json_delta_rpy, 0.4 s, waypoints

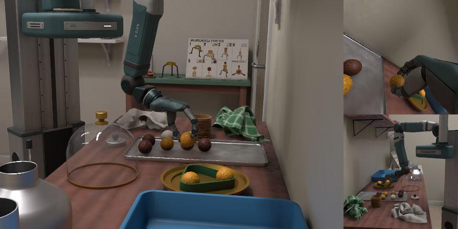R 524 118 86, 41 9 -91, 89 19 42, 35, tips 15 22 124, 21 72 125, 4 72 125. Camera 1352 -769 419, -69 69 -22, 70 71 1

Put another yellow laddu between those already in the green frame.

{"arm": {"position": {"x": 136.5, "y": -91.1, "z": 20.0}, "rotation": {"roll": 0.1, "pitch": -0.7, "yaw": -11.5}, "grip": 0.21, "thumb": {"thumb_x": 0.2, "thumb_y": 8.4, "thumb_z": -1.6}, "index": {"index_x": -0.2, "index_y": -5.2, "index_z": -1.0}, "middle": {"middle_x": 0.1, "middle_y": -3.4, "middle_z": -0.9}}}
